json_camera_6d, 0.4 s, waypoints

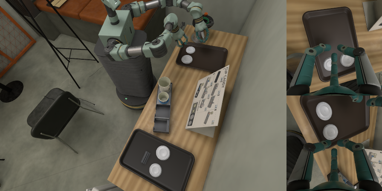R 317 -413 1221, 54 42 72, 30 71 -64, 20, tips 0 -18 147, 16 9 146, -15 9 146. L 489 -446 1230, 44 72 53, -18 65 -74, 20, tips 0 18 147, 15 -9 147, -16 -9 146. Base. Camera 1130, -15 -44 -89
{"right": {"position": [0.317, -0.413, 1.221], "rotation": [0.784, -0.563, -0.261, 0.298, 0.710, -0.638], "gripper": 0.020, "thumb": [0.000, -0.018, 0.147], "index": [0.016, 0.009, 0.146], "middle": [-0.015, 0.009, 0.146]}, "left": {"position": [0.489, -0.446, 1.230], "rotation": [0.878, -0.233, -0.419, -0.180, 0.650, -0.739], "gripper": 0.020, "thumb": [0.000, 0.018, 0.147], "index": [0.015, -0.009, 0.147], "middle": [-0.016, -0.009, 0.146]}, "base": [0.000, 0.000, 0.000]}

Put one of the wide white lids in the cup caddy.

{"right": {"position": [0.329, -0.370, 1.288], "rotation": [0.784, -0.563, -0.260, 0.298, 0.710, -0.639], "gripper": 0.020, "thumb": [0.000, -0.018, 0.146], "index": [0.016, 0.009, 0.146], "middle": [-0.015, 0.009, 0.147]}, "left": {"position": [0.502, -0.402, 1.298], "rotation": [0.875, -0.226, -0.427, -0.189, 0.653, -0.734], "gripper": 0.020, "thumb": [0.000, 0.018, 0.146], "index": [0.015, -0.009, 0.146], "middle": [-0.016, -0.009, 0.146]}, "base": [0.000, 0.000, 0.000]}
